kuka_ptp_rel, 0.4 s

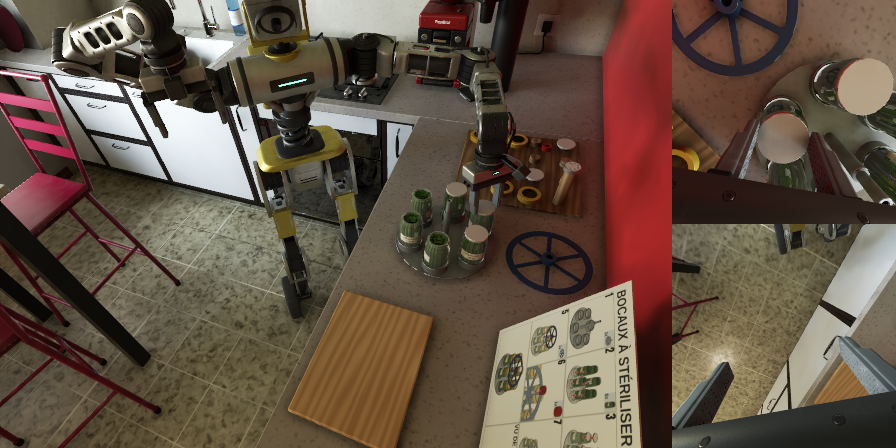R joints 157 49 -119 103 -45 106 -131, 330 -240 1298, 0 0 -100, 0 100 0, 110. L joints 80 60 -79 87 81 -85 29, 508 364 1006, 14 1 -99, 5 -100 0, 51. Torso joints 474. Base. Camera 1106 -112 1725, -68 12 -73, 27 96 -10

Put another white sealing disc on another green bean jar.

L: PTP_REL {A1 0.01, A2 0.03, A3 0.00, A4 0.05, A5 0.02, A6 0.06, A7 0.02}
L: GRIP(66.8)
